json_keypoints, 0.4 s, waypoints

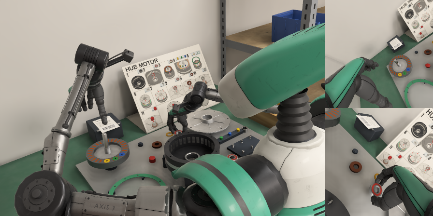R 646 -130 49, 0 0 -100, 98 18 0, 33, tips 15 22 124, 24 71 125, 6 70 125, -9 40 58, -21 40 52. L 536 221 313, 0 0 -100, -100 0 0, 96, tips 15 12 123, 21 -106 124, 4 -106 125, -13 -107 122, -28 -104 102. Base. Camera -276 483 742, 76 -45 -46, -55 -83 -9
{"right": {"points": [646.2, -129.2, 169.2, 619.4, -134.6, 49.3, 672.0, -124.9, 49.1], "thumb": [14.8, 21.8, 124.2], "index": [23.7, 70.5, 125.4], "middle": [5.9, 70.0, 125.2], "ring": [-9.5, 40.4, 57.8], "little": [-21.2, 40.1, 52.0]}, "left": {"points": [536.0, 220.9, 433.0, 477.8, 220.9, 313.0, 593.8, 221.0, 312.9], "thumb": [15.1, 12.0, 123.1], "index": [21.1, -105.7, 124.2], "middle": [4.0, -106.2, 125.3], "ring": [-12.5, -106.9, 121.5], "little": [-28.1, -104.4, 102.2]}, "base": [0.0, 0.0, 0.000]}

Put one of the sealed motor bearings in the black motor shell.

{"right": {"points": [601.6, -112.1, 252.3, 582.4, -116.2, 132.4, 620.2, -109.2, 132.2], "thumb": [15.8, 32.3, 122.1], "index": [22.7, 63.5, 124.4], "middle": [5.9, 65.0, 123.7], "ring": [-10.5, 41.4, 56.9], "little": [-20.9, 40.4, 51.5]}, "left": {"points": [535.4, 220.8, 433.2, 477.3, 220.8, 313.3, 593.3, 220.9, 313.2]}, "base": [0.0, 0.1, 0.000]}
